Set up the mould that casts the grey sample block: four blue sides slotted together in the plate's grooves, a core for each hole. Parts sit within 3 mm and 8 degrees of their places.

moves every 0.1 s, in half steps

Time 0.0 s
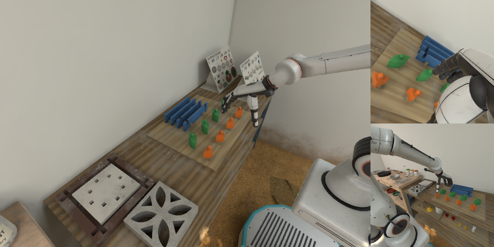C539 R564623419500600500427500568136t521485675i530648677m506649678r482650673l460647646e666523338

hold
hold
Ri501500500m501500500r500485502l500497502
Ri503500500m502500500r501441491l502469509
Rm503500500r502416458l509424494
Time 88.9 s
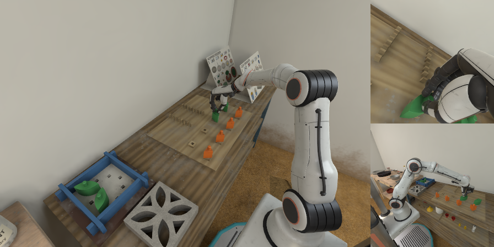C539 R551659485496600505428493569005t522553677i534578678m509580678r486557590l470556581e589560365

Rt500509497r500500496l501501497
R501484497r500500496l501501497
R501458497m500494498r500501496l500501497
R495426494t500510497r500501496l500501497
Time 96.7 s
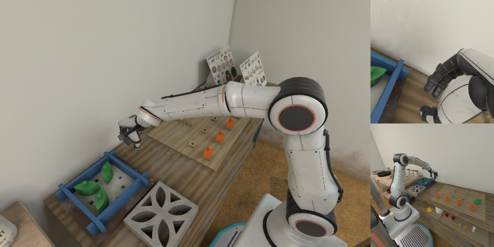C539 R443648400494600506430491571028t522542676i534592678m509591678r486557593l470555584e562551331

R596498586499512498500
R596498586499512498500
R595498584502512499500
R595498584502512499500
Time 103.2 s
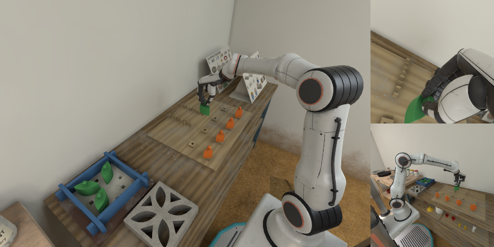C539 R527634465497600505428494570005t522552676i533577678m509579678r486560580l469559572e585549345

R415498400496468502500
R415498400496468502500
R413500399496466502500
R416500402496468502500
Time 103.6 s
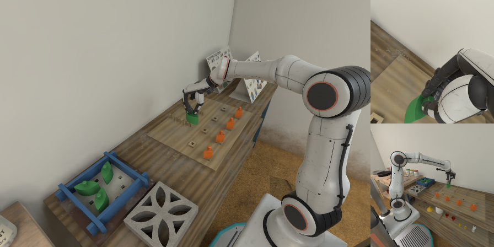C539 R508634444496600504414495550005t522552676i533577678m509579678r486560580l469559572e584547337

R416500402496468502500
R415500400497468503500
R415498400497468503500
R415498398497468503500
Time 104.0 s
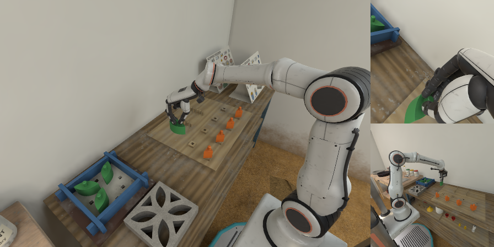C539 R489634422495600502404495528005t522552676i533577678m509579678r486560580l469559572e582546333

R414500401499468503500
R414500403499468503500
R415498400497468503500t499511497i499495498m499493497r500501499
R415498400497468503500
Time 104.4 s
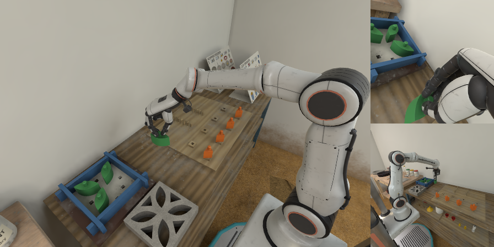C539 R469634400494600501400494504005t522552676i533577678m509579678r486560580l469559572e577547332

R416498402497468503500
R414500401497468503500
R414500401500472504500
R416500402500478504500
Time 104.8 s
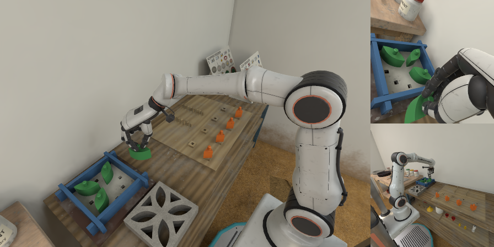C539 R450635379493600500402494481004t521552676i533576678m508579678r486561579l469559572e569549332

R422502406497486503500
R430506418497492503500
R448516438
R468522459
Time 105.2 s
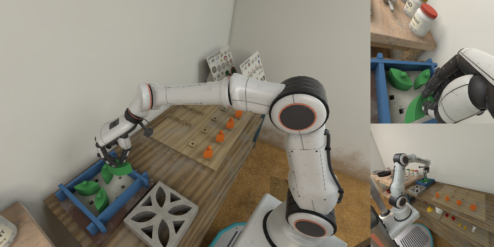C539 R435637362493600499404493474004t521552677i533576678m508579678r486561579l469559572e561552331

R487514482
hold
hold
hold
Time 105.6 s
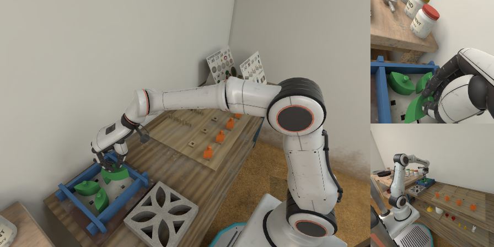C539 R433639359492600499404492474004t521552677i533576678m508579678r486561579l469559572e560552331

hold
hold
R503498503
R504498505
hold
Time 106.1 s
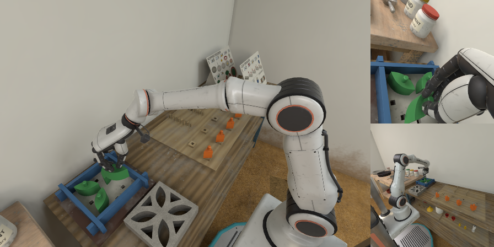C539 R433639360492600498404492474004t521552677i533576678m508579678r486561579l469559572e560552331

hold
R505516498503484501500
R507538497504472500500
R505552498503480501500t499510496i499497498m500493496
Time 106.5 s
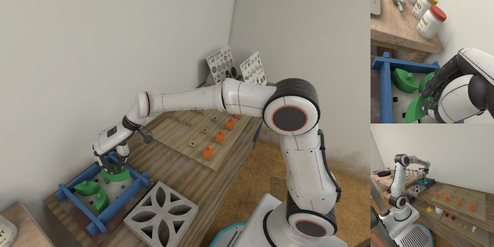C539 R433643359492600499407492464004t521552677i533576678m508579678r486561579l469559572e557553332

R504552498
R503548501
R503544501500500500500
R503536501
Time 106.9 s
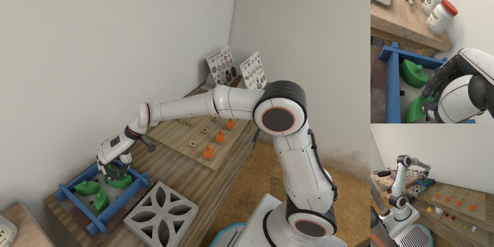C539 R433655360492600499408492461005t521552676i533577677m508578677r486561579l469559572e554556334

R504524498
R504512500
hold
hold
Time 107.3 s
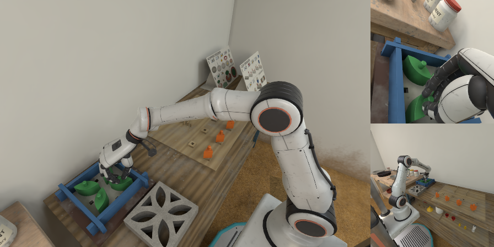C539 R433659359492600500408492461005t521551676i534577677m508578677r486561579l469559572e553556335

R502500499t499508498i500497500m500495498
Rt500503499i500499500m500498499
Rt500499500i500501500m500501500
Rt500499500i500502500
Rt500498500i500503500m500502500
Rt500498500i500503500m500503500
Rt500494500i500508500m500508500r500499502l500499502
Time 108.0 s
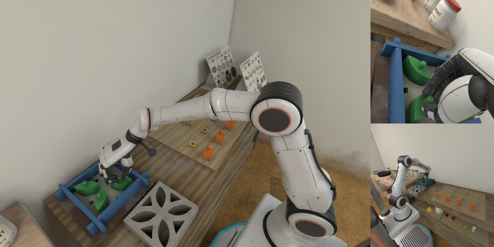C539 R433659359492600500408492461010t522550676i534580677m508582677r486561579l469559572e553556335

Rt500489500i500510500m500512500r500496504
Rt500488501i500509501m500508501r500497509l500499506
Rt500488502r500499506l502496506
R504494500m501500500r500500504l501498507
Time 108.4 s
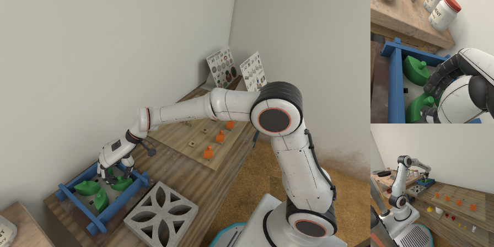C539 R433658359492600500408492461029t522540676i534590678m508591678r486557587l470556578e553556335

R504476500t499492501i500501500r500500503l500500504
R511456504l500501504
R539446518500502500500t500504500r500500503
R573452535500504500500t500507500r500500503l501500502
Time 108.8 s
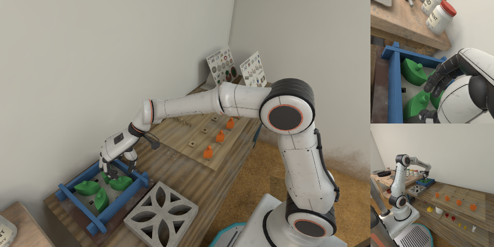C539 R439650362492600500408492462033t521536677i534591678m509591677r486557591l469556583e557554333

R598470548498506501500t500507500r500500503l501500502
R608490550497508499500r500500503l501499501
R613500552498512496500
R613500552498512496500
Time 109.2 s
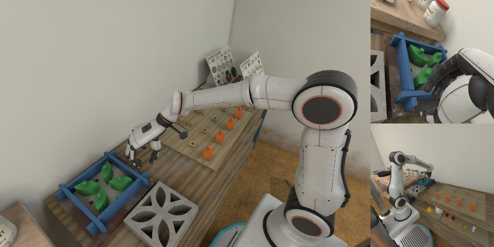C539 R462647373491600499405491469028t521541677i534591678m509591677r486557594l470555584e573548330

R613500552498510496500
R614500554500510496500
R614500554500510496500
R612502553499510494500
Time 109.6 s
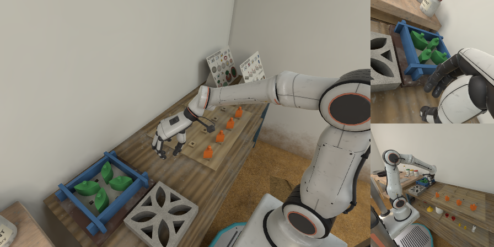C539 R487647384490600500403491477028t521541677i534591678m509591677r486557594l470555584e584545325

R614502554499512494500
R614500554500512496500
R612500553498510496500
R609502552498510495500
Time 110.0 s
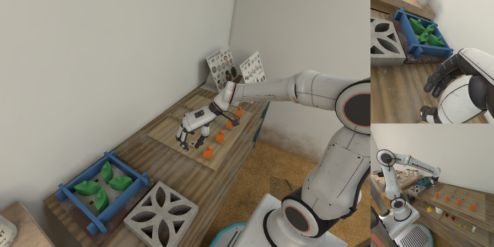C539 R512647396491600500402491485028t521541677i534591678m509591677r486557594l470555584e591544321

R604508550499508494500
R595512545500506496500
R569520532
R545528521
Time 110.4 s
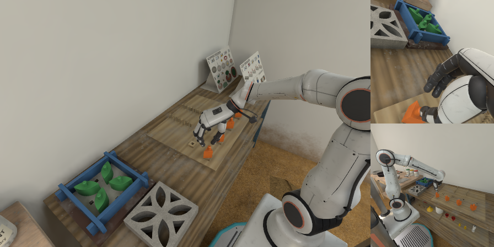C539 R529650404491600500401491489028t521541677i534591678m509591677r486557594l470555584e592544322

R520520511
R505506502500500496500
hold
hold
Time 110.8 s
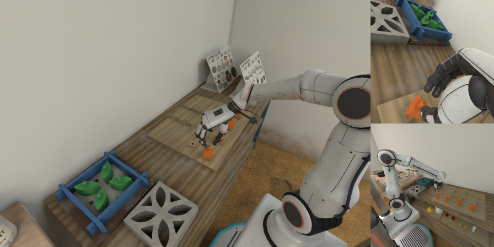C539 R531652405493600499401493489028t521541677i534591678m509591677r486557594l470555584e591544324

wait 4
R500500500
hold
hold
hold
R501512497t500506500i500495500m500496501
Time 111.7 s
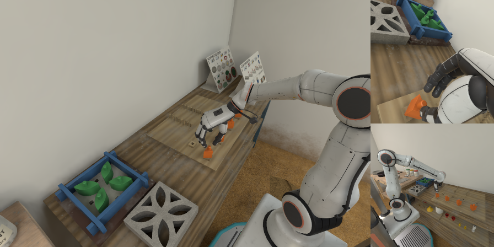C539 R531653405493600500401493489028t521541677i534591678m509591677r486557594l470555584e591544324

R502524499
R500528500t500506500i500494500m500495500
R502526499t500505500i500494500m500494500
R501516497t500505500i500494500m500494500
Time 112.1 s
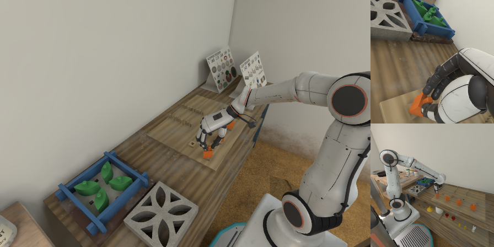C539 R531659405493600499401493489013t521549677i534583678m509584678r486557594l470555584e591544327

Rt500505500i500494500m500494500
Rt500506500i500494500m500494500
Rt500500499i500494499m500499499
Rt500504499i500499500m499497499
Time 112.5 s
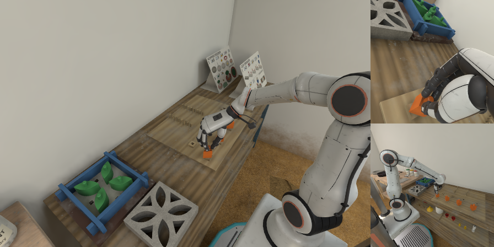C539 R531659405493600500401493489008t521550677i534576678m509581679r486557594l470555584e591544327

Rt500509497i499498499m499496497r500500498l500501499
Rt501514496i499497498m499494497r500500496l501500496
Rt501511497r500500496l501501496
Ri499497499r500500496l501501496
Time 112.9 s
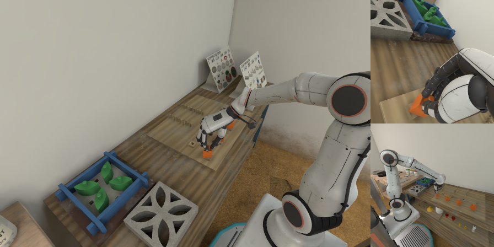C539 R531659405493600500401493489005t522553677i534577677m508581678r486557590l470556581e591544327

R502494499r500500496l501501496
R502472499r500500496
R497446499r500501496l500501497
R485418496t500510497m500493497r499501496l500501497
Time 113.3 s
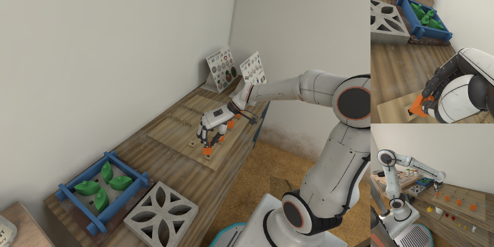C539 R530651405493600500401493489005t522553677i534577678m508581678r486557585l470557577e591544324

R469402490
R436416479t500511496i499496498r499501496l500501497
R401442470t500512496i499495498m500492497
R383472465t500513496r500502498l500501498
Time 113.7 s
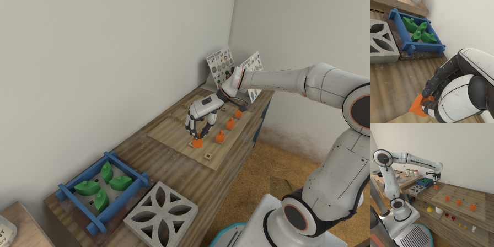C539 R514635400494600500401494489005t521553676i534577678m509581678r486558581l469559573e592544318

R378490463499502503500r500502498
R374498460l500501499
R377498461r499502499
R377498461
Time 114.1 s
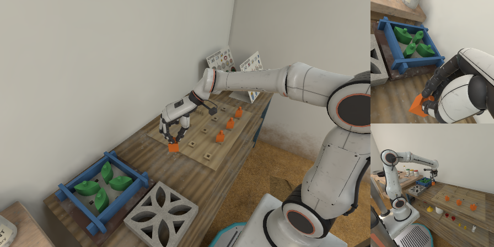C539 R486634392495600499401495490005t521553677i534577678m509581678r486560580l469560572e587544323

R375500462
R375500462
R374498460501502506500
R376498459
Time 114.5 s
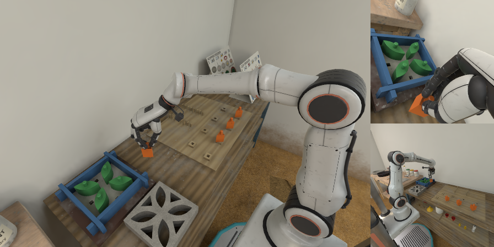C539 R458634384495600499401495491005t521553677i534577678m509581679r485561580l469560572e576547330

R377500461
R375500462
R375498462
R375498462501502506500
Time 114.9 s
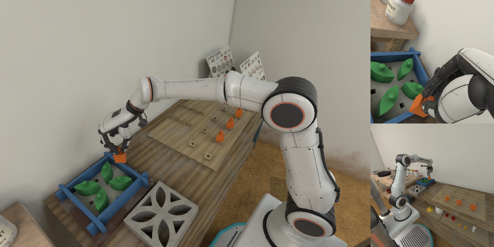C539 R434634377495600499401494491005t521553677i534577678m509581679r485561580l469560572e559553334

R377500461
R384504462
R396510468
R424520477
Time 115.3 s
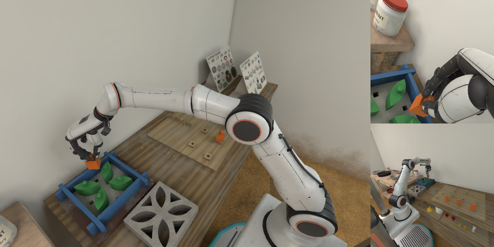C539 R408635369494600499401494491005t521553677i534577678m509581679r485561580l469560572e540565337

R454524486
R480516494
hold
hold
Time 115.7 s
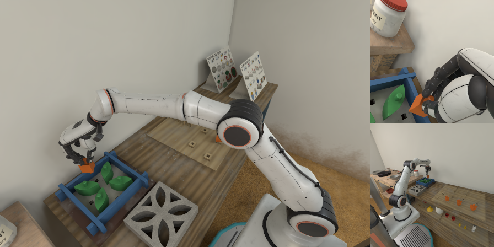C539 R402639367492600500401492491005t521553677i534577678m509581679r485561580l469560572e536569337

Rt499509497i499498499m500493497r500501499
R503498501501500502500
R503498501
R504508498501496502500m499493497
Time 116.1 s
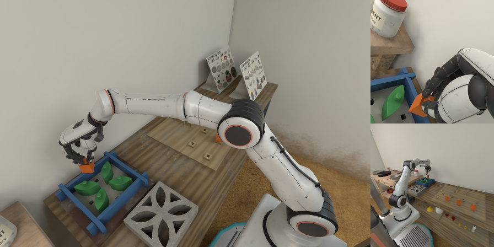C539 R401639367491600500401491491005t521552677i533577677m509581679r485561579l469560572e536569337

R507528497504490505500
R507544497506490504500
R506552499t499510497i500497499
R503552501
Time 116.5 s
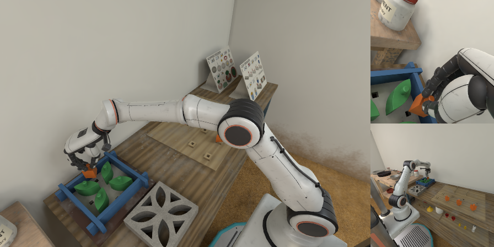C539 R402650366490599503402490485005t521553676i534577677m509581679r485561579l469560572e536569337

R503550501m500492496
R502540499
R504532498
R504518500
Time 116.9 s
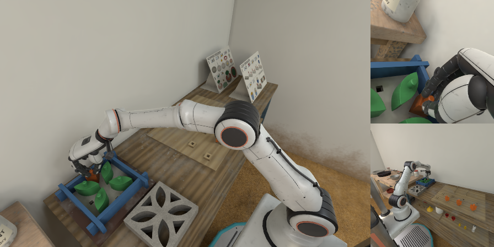C539 R402659366490599502402490485005t521553677i534577677m509581678r485561579l469560572e534571338

R503506501
Rt500512496i499497499
hold
Rt500513496m499491496
Rt500506498i499498499m500496498
Rt500500501i501500500m501500500
Rt500499500i500501500m500501500
Rt500499500i500502500m500502500
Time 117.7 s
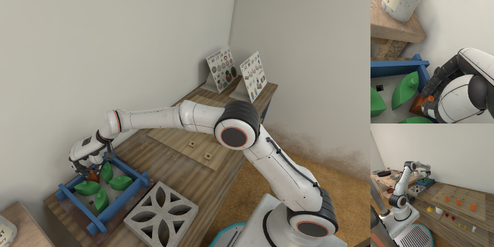C539 R402659367490599502402490486007t521551677i534577677m509582678r485561579l469560572e534571338

Rt500498499i500503500m500502500
Rt500498500i500504500m500503500
Rt500491500i500511501m500508500r500498505l501498504
Ri500511501l500498504
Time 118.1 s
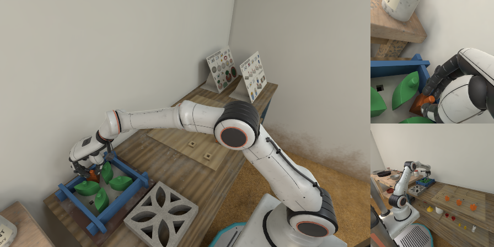C539 R402659366490599502402490485020t521545677i534585678m509588678r486560582l469558574e534571338

Rt500494500r500497510l501497508
Rr500499506l500499505
Rr500500505l500500504
Rr500500503l501500502
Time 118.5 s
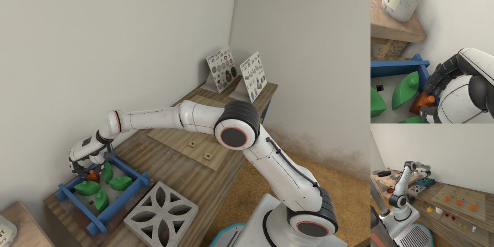C539 R402659366490599502402490485028t521541677i534590678m509591678r486559590l469557581e534571338

R504482500r500500503l501500502
R505458502l501500502
R527442512r500499502l500500502
R568448529500504500500
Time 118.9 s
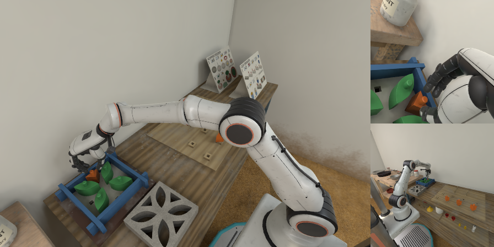C539 R406651368489599503402490486028t521542677i534590678m509591678r486558593l469557583e537568337

R602464546498512501500r500499502l501499501
R618482552497518499500l501499501
R621496555498522496500
R623502554498524496500
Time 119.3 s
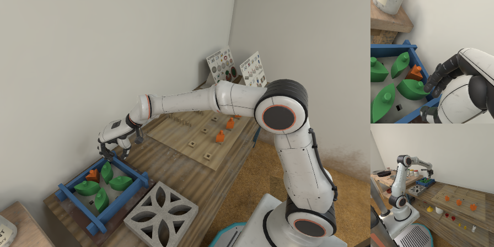C539 R431647380489599503401489501028t521542677i534590678m509591678r486557594l470556584e555555335

R623502554498524496500
R623500554498524495500
R624500556498524495500
R624500556498524496500
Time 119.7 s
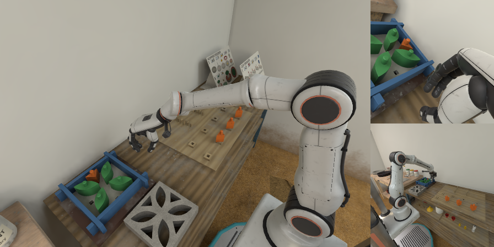C539 R458647392490599503402489519028t521541677i534590678m509591678r486557594l470556584e572548330

R623502554498524496500
R624502556499524494500
R624502556499524494500
R622500557500524496500
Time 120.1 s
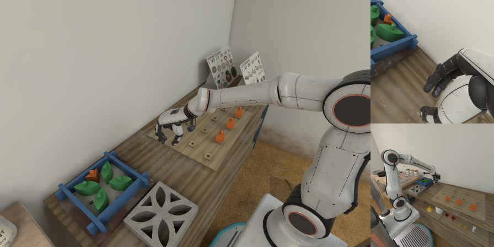C539 R485647404491600504408490537028t521541677i534590678m509591678r486557594l470556584e585544324

R624500556500524496500
R621502555498524495500
R622502557498526495500
R624502556500526496500
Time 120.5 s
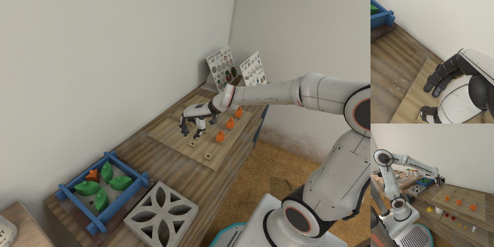C539 R512647416492600504416491554028t521541677i534590678m509591678r486557594l470556584e592544318

R624500556500524496500
R622502557500524496500
R620504556500522496500
R613508552500516496500
